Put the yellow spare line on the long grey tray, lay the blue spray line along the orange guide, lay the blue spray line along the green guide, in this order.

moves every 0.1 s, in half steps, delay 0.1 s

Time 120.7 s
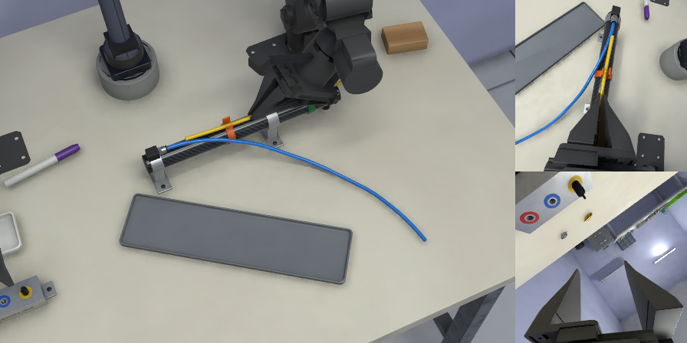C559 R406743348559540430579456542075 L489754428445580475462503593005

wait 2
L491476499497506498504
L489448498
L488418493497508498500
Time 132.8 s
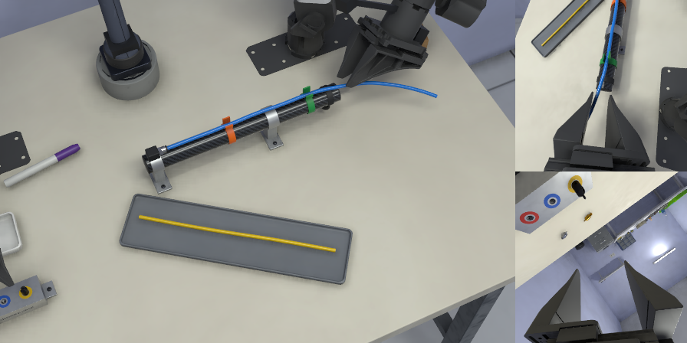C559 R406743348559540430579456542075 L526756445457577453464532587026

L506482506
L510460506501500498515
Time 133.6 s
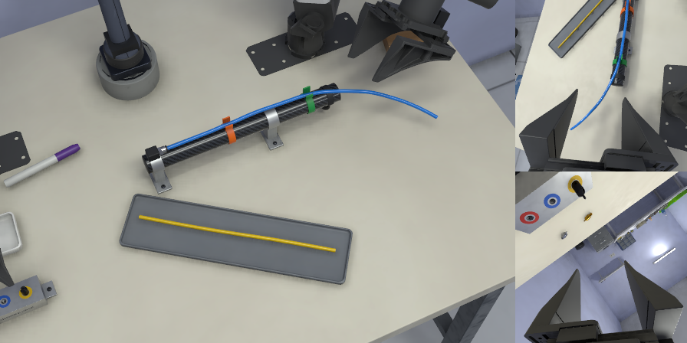C559 R406743348559540430579456542075 L532743441461579453467535587075

L508438456
L501458470
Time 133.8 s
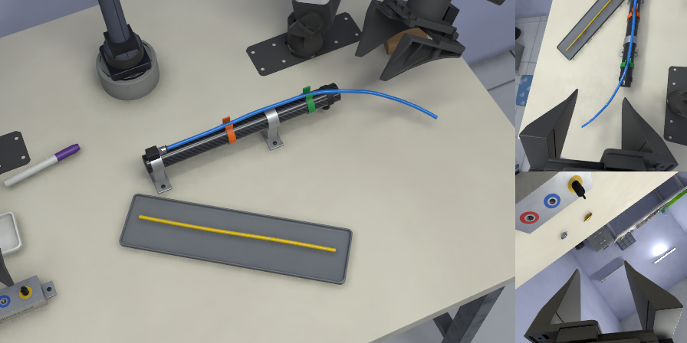C559 R406743348559540430579456542075 L534738437463580452467536587075

hold
hold
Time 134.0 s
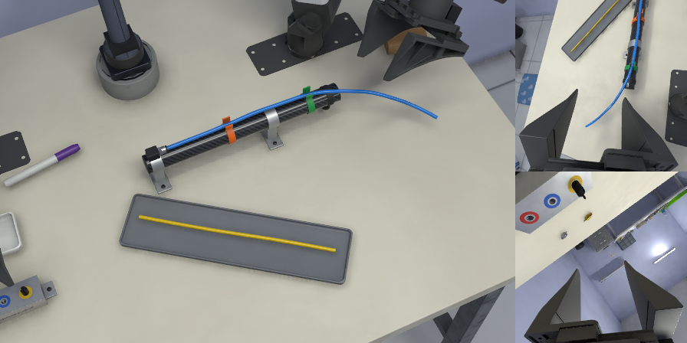C559 R406743348559540430579456542075 L534736436463580452465536586075

hold
hold
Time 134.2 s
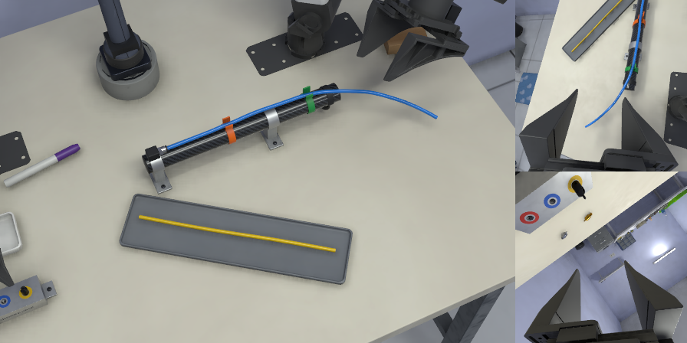C559 R406743348559540430579456542075 L534736436463579452463535586075

hold
hold
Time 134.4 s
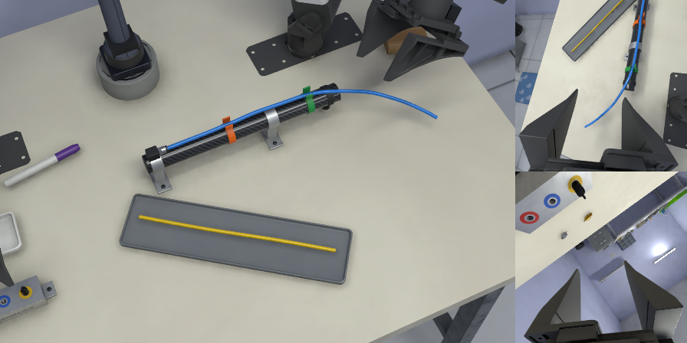C559 R406743348559540430579456542075 L534736435463579452463535586075

hold
hold
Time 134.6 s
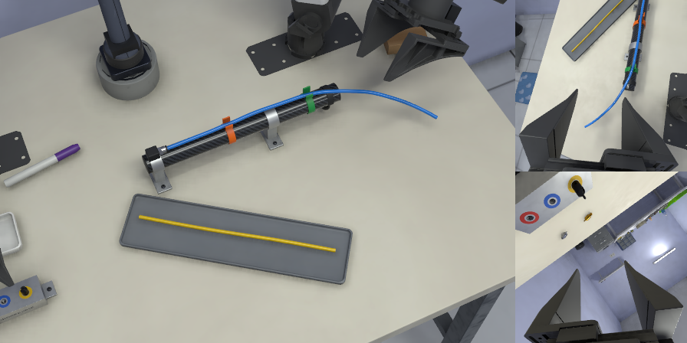C559 R406743348559540430579456542075 L534736435463579452463535586075

hold
hold
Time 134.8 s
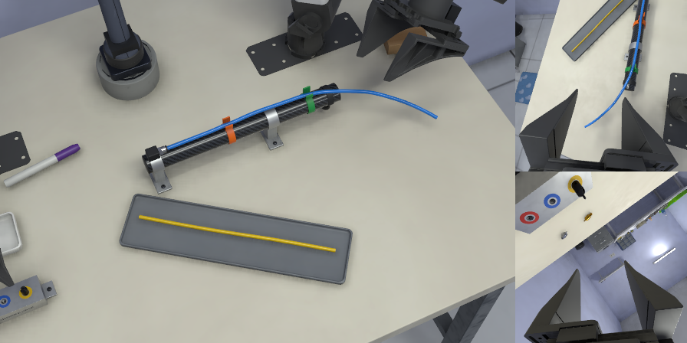C559 R406743348559540430579456542075 L534736435463579452463535586075

hold
hold
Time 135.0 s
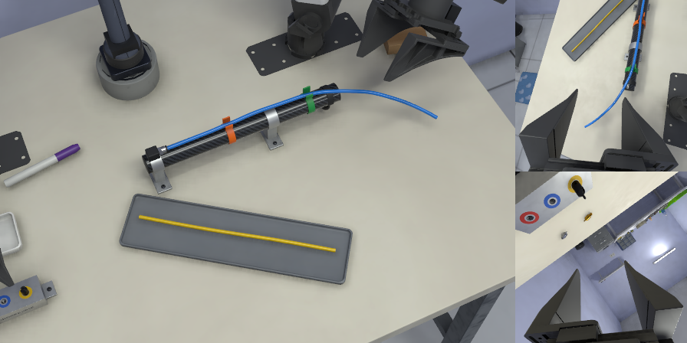C559 R406743348559540430579456542075 L534736435463579452463535586075

done
